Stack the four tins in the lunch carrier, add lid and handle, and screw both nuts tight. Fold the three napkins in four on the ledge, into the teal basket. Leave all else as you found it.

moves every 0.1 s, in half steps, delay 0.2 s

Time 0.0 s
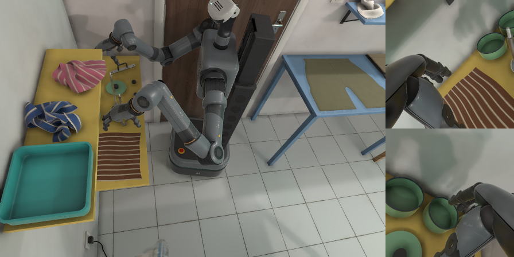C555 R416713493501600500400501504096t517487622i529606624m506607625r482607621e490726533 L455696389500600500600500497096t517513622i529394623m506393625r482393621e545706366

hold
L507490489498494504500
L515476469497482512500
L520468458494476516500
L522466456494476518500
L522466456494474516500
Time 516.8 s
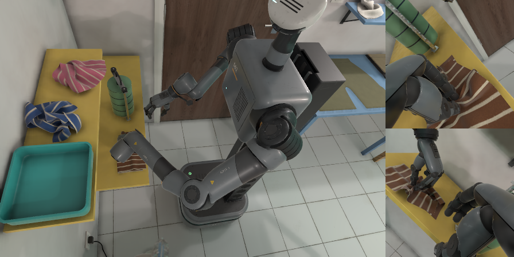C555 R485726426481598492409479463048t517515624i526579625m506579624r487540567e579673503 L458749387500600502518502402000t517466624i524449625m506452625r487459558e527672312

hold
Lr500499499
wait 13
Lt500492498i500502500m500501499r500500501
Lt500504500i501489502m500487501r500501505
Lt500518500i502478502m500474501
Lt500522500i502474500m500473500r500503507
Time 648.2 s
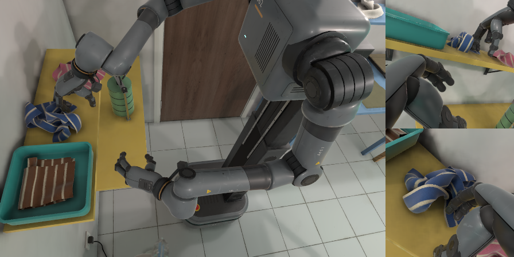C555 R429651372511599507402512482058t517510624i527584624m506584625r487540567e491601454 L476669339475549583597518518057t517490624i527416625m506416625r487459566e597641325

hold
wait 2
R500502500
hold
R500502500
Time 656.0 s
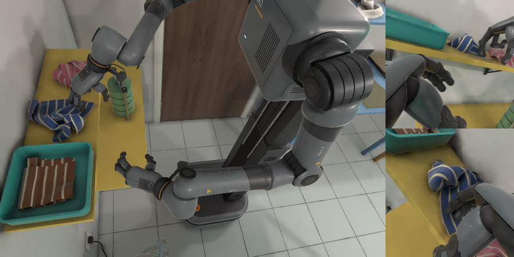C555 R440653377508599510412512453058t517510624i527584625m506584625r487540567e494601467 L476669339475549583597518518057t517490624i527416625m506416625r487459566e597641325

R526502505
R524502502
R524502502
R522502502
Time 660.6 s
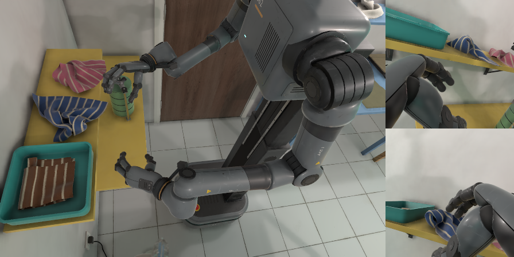C555 R460646383466554423429432483067t517505624i527588625m506589625r487540567e563638476 L476669339475549583597518518057t517490624i527416625m506416625r487459566e597641325

R504512500493504525500
R504512502493504525500
R504512502493504525500
R500514500498510524500
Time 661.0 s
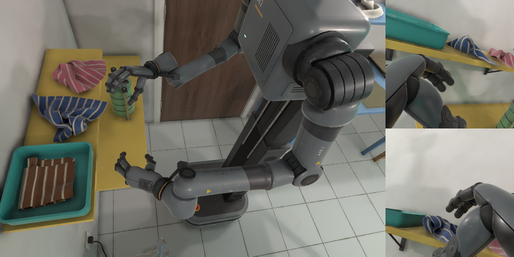C555 R460648384456545422441420488067t517505624i527588625m506589625r487540567e569640468 L476669339475549583597518518057t517490624i527416625m506416625r487459566e597641325

R494516497502516524500
R492516495502518522500
R492516495502518520500
R492518495502518520500
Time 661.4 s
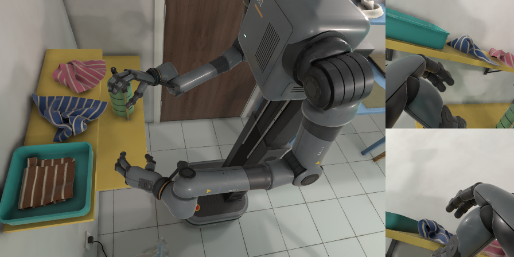C555 R460651384443534425456410493067t517505624i527588625m506589625r487540567e574642457 L476669339475549583597518518057t517490624i527416625m506416625r487459566e597641325

R492518497502518522500e498502458
R492516497504520522500e491502471
R492516497504520520500e486502479
R492516497502518520500e480502482
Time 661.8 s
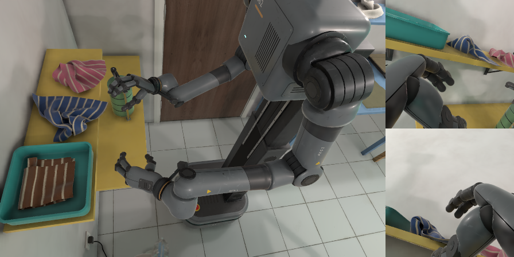C555 R458654383427523436473404497067t517505624i527588625m506589625r487540567e574643444 L476669339475549583597518518057t517490624i527416625m506416625r487459566e597641325

R492516497502516520500e477502486
R494510497503512512500e483502490
R498504500502504504500e494500497
hold
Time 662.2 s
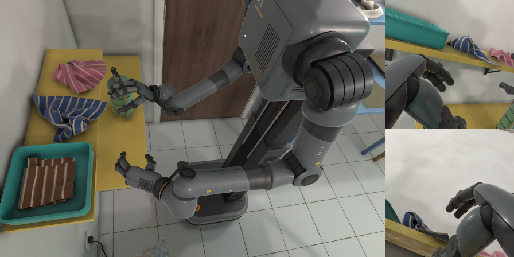C555 R456657383417512446487401498067t517505624i527588625m506589625r487540567e571643441 L476669339475549583597518518057t517490624i527416625m506416625r487459566e597641325

hold
hold
hold
R498502500
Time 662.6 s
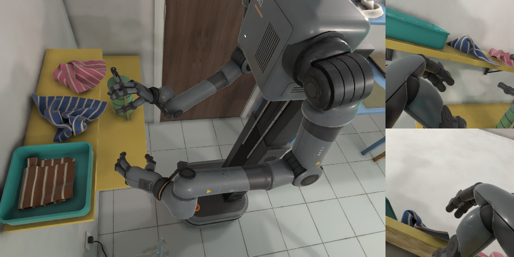C555 R456657383416511447488401498067t517505624i527588625m506589625r487540567e570643441 L476669339475549583597518518057t517490624i527416625m506416625r487459566e597641325

hold
hold
hold
R488498499500506504500
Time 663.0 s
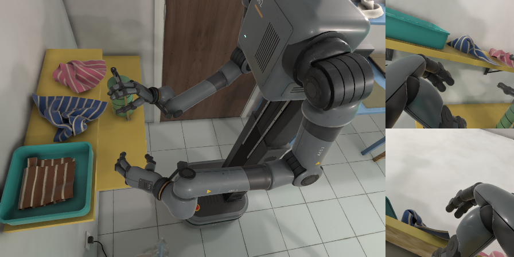C555 R455658383416512446488401498067t517505624i527588625m506589625r487540567e570643441 L476669339475549583597518518057t517490624i527416625m506416625r487459566e597641325

R479498494499510508500e475502487
R475496491499512510500e469502489
R475496491499512508500e471500489
R479496494499508506500e477500490
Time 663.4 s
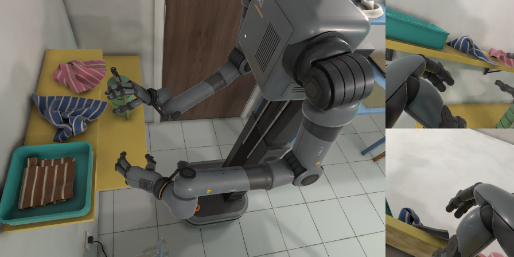C555 R452657382413507451493400499067t517505624i527588625m506589625r487540567e566643439 L476669339475549583597518518057t517490624i527416625m506416625r487459566e597641325

R484498496500506504500e482500496
R488498497500506502500e486500499
R488496497502504502500e486500501
R492498497e492500501
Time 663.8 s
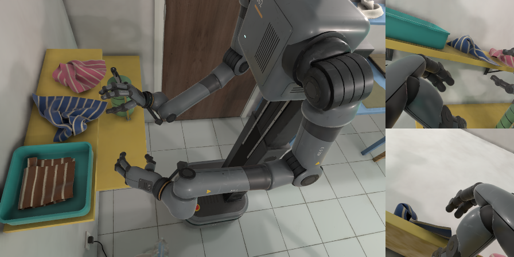C555 R448656381410504456496400500067t517505624i527588625m506589625r487540567e561643438 L476669339475549583597518518057t517490624i527416625m506416625r487459566e597641325

hold
hold
hold
hold
hold
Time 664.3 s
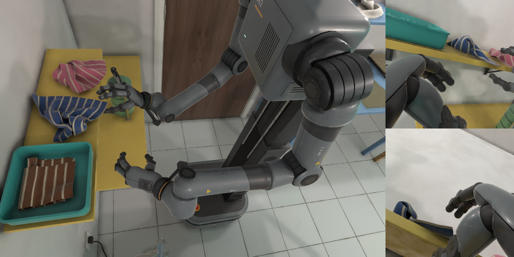C555 R447656381410504457496400499067t517505624i527588625m506589625r487540567e560643438 L476669339475549583597518518057t517490624i527416625m506416625r487459566e597641325

Rt500504500i500495500m500495500
hold
Rt500504500i500495500m500495500
Rt500504500i500495500m500495500
Rt500504500i500495500m500495500
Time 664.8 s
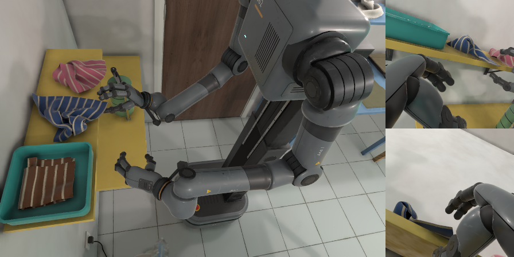C555 R447656381410504457496400499059t517508624i527583625m506584625r487540567e560643438 L476669339475549583597518518057t517490624i527416625m506416625r487459566e597641325

Rt500504500i500495500m500495500
Rt500504500i500495500m500495500
Rt500504500i500495500m500495500
Rt500504500i500495500m500495500
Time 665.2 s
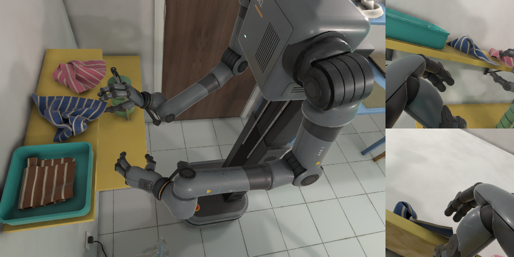C555 R447656381410504457496400499049t517513624i526577625m506578625r487540567e560643438 L476669339475549583597518518057t517490624i527416625m506416625r487459566e597641325

Rt500504500i500495500m500495500
Rt500504500i500495500m500495500
Rt500505500i500495500m500495500
Rt500505500i499495500m500495500
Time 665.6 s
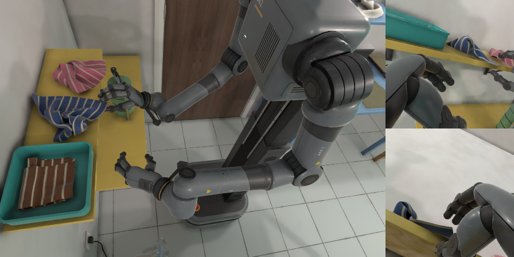C555 R447656381410504457496400499038t517517624i526571625m506572625r487540567e560643438 L476669339475549583597518518057t517490624i527416625m506416625r487459566e597641325

Rt500505500i499495500m500495500
Rt500505500i499495500m500495500
Rt500505500i499494500m500495500
Rt500505500i499494500m500495500
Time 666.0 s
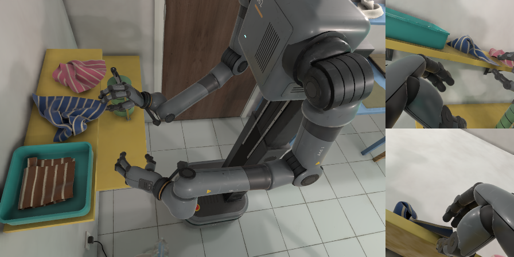C555 R447656381410504457496400499026t517523624i525565625m506566625r487540567e560643438 L476669339475549583597518518057t517490624i527416625m506416625r487459566e597641325

Rt500505500i499494500m500495500
Rt500506500i499494500m500495500
Rt500506500i499494500m500495500
Rt500506500i499494500m500494500
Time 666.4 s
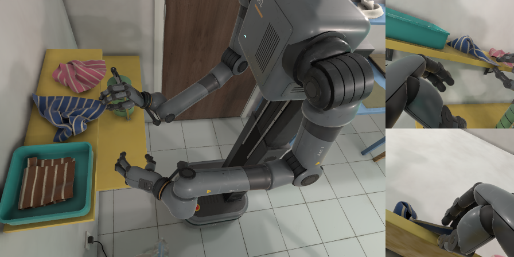C555 R447656381410504457496400499013t517529624i524558625m506559625r487540567e560643438 L476669339475549583597518518057t517490624i527416625m506416625r487459566e597641325

Rt500506500m500494500
Rt500506500i499493499m500494500
Rt500506500m500494500
Rt500506500m500495500
